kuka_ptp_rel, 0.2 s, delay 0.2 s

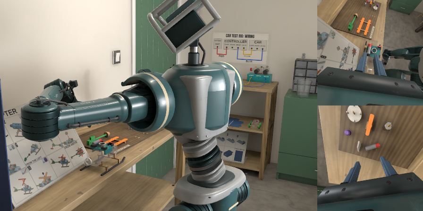R joints 74 36 -60 50 -112 96 -122, 601 -363 938, 0 1 -100, 75 67 0, 59. L joints 94 86 -90 130 -62 56 -38, 360 205 1052, 19 -67 -72, -96 -27 0, 21. Torso joints 408. Base. Camera -645 951 1423, 64 -73 -24, -75 -66 2

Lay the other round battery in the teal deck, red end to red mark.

R: PTP_REL {A1 0.04, A2 -0.06, A3 -0.04, A4 -0.16, A5 0.00, A6 0.05, A7 -0.25}
